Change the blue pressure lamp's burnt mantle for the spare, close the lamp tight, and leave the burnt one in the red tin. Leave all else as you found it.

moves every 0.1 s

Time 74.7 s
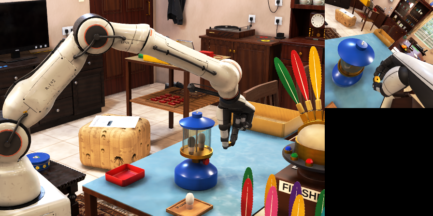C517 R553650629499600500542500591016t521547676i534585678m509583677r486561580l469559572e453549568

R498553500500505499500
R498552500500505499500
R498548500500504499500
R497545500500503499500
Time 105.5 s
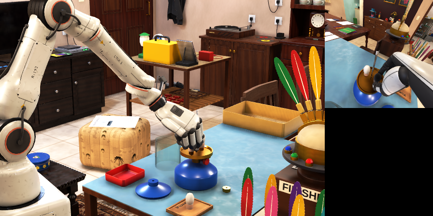C517 R523657643518593532587500451006t522546677i522586679m509562606r486557594l470556585e423535578

Rt500503499i501491499m500500498r500500498l501500499
Rt500506498i502487497m500499495r500500496l501500496
Rr500500496
Rm500500495r500500496l501501496
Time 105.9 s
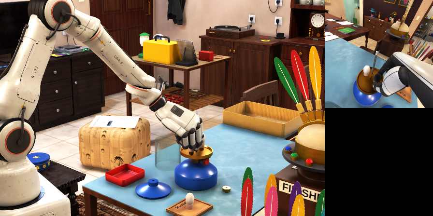C517 R523657643519593532587500450005t522546677i522584679m509561601r486557590l470556581e423535578

Rt500507498i501490497m500500495r500500496l501501496
Rm500500496r500500496
Rm500500496r500501496l500501497
Rm500500496r500501496l500501497
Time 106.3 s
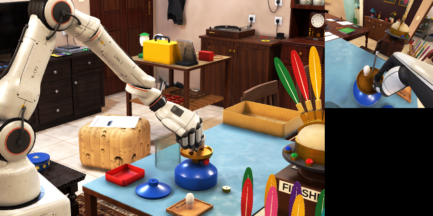C517 R523657643519593532587500450005t521546676i522584679m509562595r486557585l470558577e423535578

R499494500m500500496r499501496l500501497
R499489500m500500496r499501496l500501497
R499486500
R499485500m500501497r500502498l500501498
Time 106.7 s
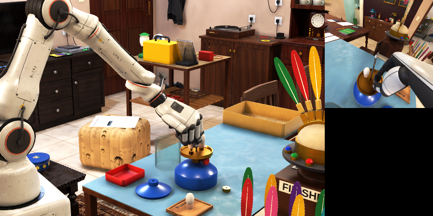C517 R523653643519593532587500451006t521546677i522584679m509562591r486558581l469559573e422534577

R498482500501496500500
R497480499501492500500
R494477499500487500500t501507498m500501499r499502499
R489475500500484500500
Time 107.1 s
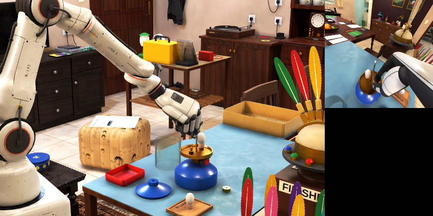C517 R521644644514593535593500464007t521545677i522583679m509564589r486560579l469560572e417531571

R483475501500483500500
R478479503500482500500
R474483504501482501500
R470486505501482501500
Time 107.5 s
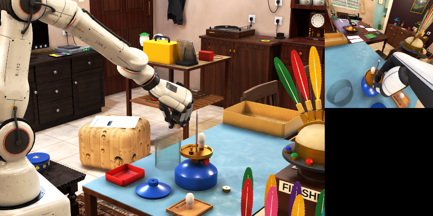C517 R510635646504593537600500491007t522545676i522583679m509564589r485561579l469560572e408527562

R467488505500482500500
R464491506500482501500
R465492507501483501500
R467493507501484501500
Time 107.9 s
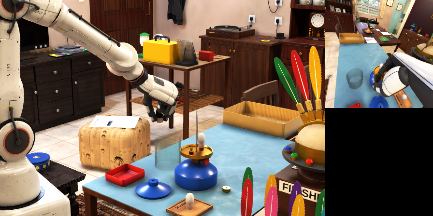C517 R495631649495593537599499517007t522545676i522583679m509564589r485561579l469560572e400525555

R467493507500484501500
R467494507500484502500
R466494507501483502500
R466495507501483502500
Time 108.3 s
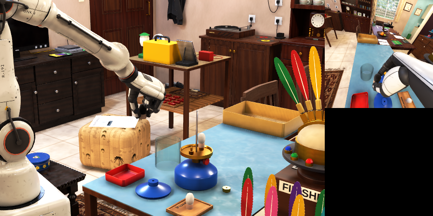C517 R480629651486593534592499540007t522545676i522583679m509564589r485561579l469560572e394525549

R467497507500482502500
R470502507500481502500
R474508506501481502500
R478513505501482502500
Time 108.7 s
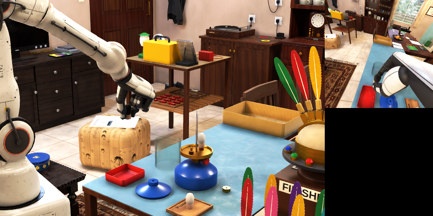C517 R467631654477593528577500564007t522545676i522583679m509564589r485561579l469560572e393525548

R483517505501482501500
R488522504501482501500
R492528503501482502500
R495533502501482502500
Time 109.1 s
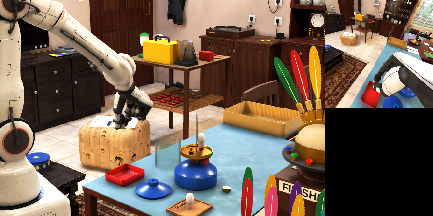C517 R462642655470593521557500582007t522545676i522583679m509564589r485561579l469560572e401525555

R497537501501482501500
R499538500501482501500
R500539501500482501500
R500540501500483501500
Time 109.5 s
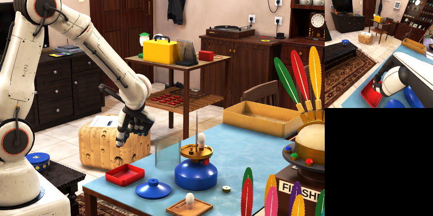C517 R462659655465593511532500595007t522545676i522583679m509564589r485561579l469560572e417530567

R500539500501483501500
R500537500501484501500
R500530500500486501500
R499522499500490500500
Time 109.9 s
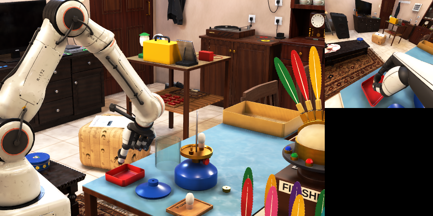C517 R462674656462593503508501600007t522545676i522583679m509564589r485561579l469560572e432539578

R499513499501494500500
hold
hold
hold
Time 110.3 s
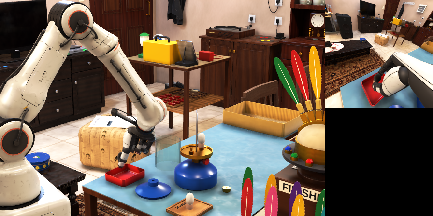C517 R462676655462592502505500600007t522545676i522583679m509564589r485561579l469560572e435541580

hold
R501509501
R502518503
R501522502
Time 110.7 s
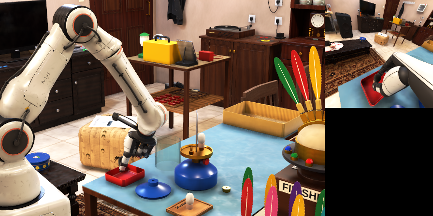C517 R462681657462592502505500600007t522545676i522583679m509564589r485561579l469560572e438543583

R500520500500501499500
R500516499
R499511499
hold
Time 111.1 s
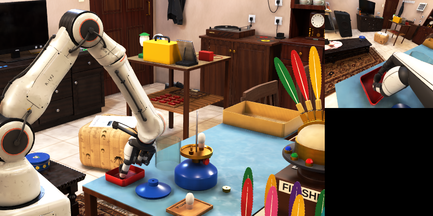C517 R462688657462593502506500600007t522545676i522583679m509564589r485561579l469560572e441547585

hold
R500499499
hold
Rt501506498i501494498
R499499499500499500500t500502500i500498500
